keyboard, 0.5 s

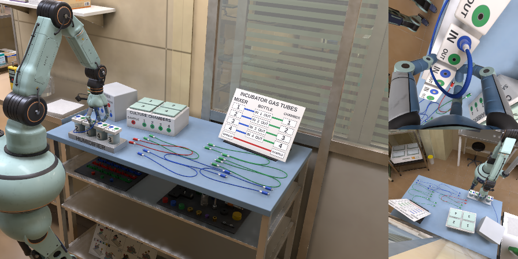R -421 793 1759, 0 100 0, 53 0 85, 36, tips 0 -42 147, 8 17 142, -3 17 142. Base. Camera 897, 2 42 91, 100 -5 0

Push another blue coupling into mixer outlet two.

> d20 s13 x15 middle 1 -1 -1
